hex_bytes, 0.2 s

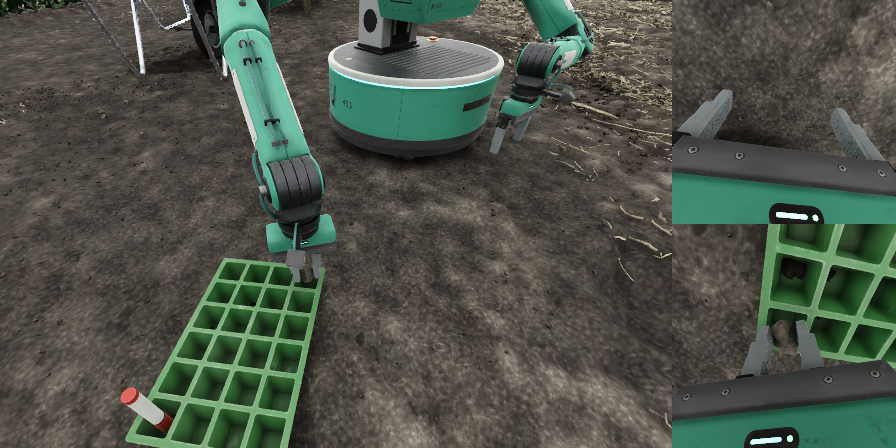R -65 460 374, 1 100 1, -97 1 -23, 27. L 476 409 795, 0 100 0, -79 0 -61, 110. Camera 533, -1 67 74, 100 2 0

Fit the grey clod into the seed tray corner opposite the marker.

80280084F800800800C30800800800800800800000
